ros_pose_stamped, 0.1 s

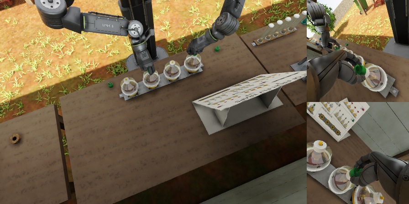R 505 -108 155, 0 -1 -100, 100 5 0, 25, tips 13 20 105, 21 58 106, 5 57 105, -8 36 47, -18 35 43. L 503 138 155, 0 1 -100, 36 93 1, 26, tips 12 -20 105, 20 -59 106, 6 -58 105, -9 -36 47, -18 -35 43. Base. Camera 957 -201 841, -38 6 -92, 35 93 -8
right_pose: {position: {x: 0.5046, y: -0.1084, z: 0.1546}, orientation: {x: 0.689, y: 0.725, z: -0.003, w: 0.002}}
right_gripper: {position: 0.0249}
right_thumb: {thumb_x: 0.0134, thumb_y: 0.0202, thumb_z: 0.1046}
right_index: {index_x: 0.0207, index_y: 0.0579, index_z: 0.1058}
right_middle: {middle_x: 0.0051, middle_y: 0.0575, middle_z: 0.1050}
right_ring: {ring_x: -0.0082, ring_y: 0.0358, ring_z: 0.0466}
right_little: {little_x: -0.0185, little_y: 0.0353, little_z: 0.0428}
left_pose: {position: {x: 0.5028, y: 0.1381, z: 0.1547}, orientation: {x: 0.182, y: 0.983, z: 0.004, w: 0.001}}
left_gripper: {position: 0.0257}
left_thumb: {thumb_x: 0.0124, thumb_y: -0.0202, thumb_z: 0.1045}
left_index: {index_x: 0.0205, index_y: -0.0591, index_z: 0.1055}
left_middle: {middle_x: 0.0055, middle_y: -0.0579, middle_z: 0.1052}
left_ring: {ring_x: -0.0086, ring_y: -0.0362, ring_z: 0.0470}
left_little: {little_x: -0.0182, little_y: -0.0349, little_z: 0.0429}
base: {forward: 0.0000, left: 0.0000, turn_left: 0.000}

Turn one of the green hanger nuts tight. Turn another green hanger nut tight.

right_pose: {position: {x: 0.5026, y: -0.1089, z: 0.1551}, orientation: {x: 0.478, y: 0.879, z: -0.004, w: -0.003}}
right_gripper: {position: 0.0346}
right_thumb: {thumb_x: 0.0134, thumb_y: 0.0155, thumb_z: 0.1046}
right_index: {index_x: 0.0207, index_y: 0.0631, index_z: 0.1058}
right_middle: {middle_x: 0.0051, middle_y: 0.0626, middle_z: 0.1050}
right_ring: {ring_x: -0.0082, ring_y: 0.0348, ring_z: 0.0476}
right_little: {little_x: -0.0185, little_y: 0.0353, little_z: 0.0448}
left_pose: {position: {x: 0.5024, y: 0.1390, z: 0.1551}, orientation: {x: -0.078, y: 0.997, z: 0.004, w: -0.001}}
left_gripper: {position: 0.0343}
left_thumb: {thumb_x: 0.0125, thumb_y: -0.0157, thumb_z: 0.1045}
left_index: {index_x: 0.0204, index_y: -0.0631, index_z: 0.1055}
left_middle: {middle_x: 0.0055, middle_y: -0.0622, middle_z: 0.1051}
left_ring: {ring_x: -0.0086, ring_y: -0.0362, ring_z: 0.0500}
left_little: {little_x: -0.0172, little_y: -0.0329, little_z: 0.0449}
base: {forward: 0.0002, left: 0.0000, turn_left: 0.000}
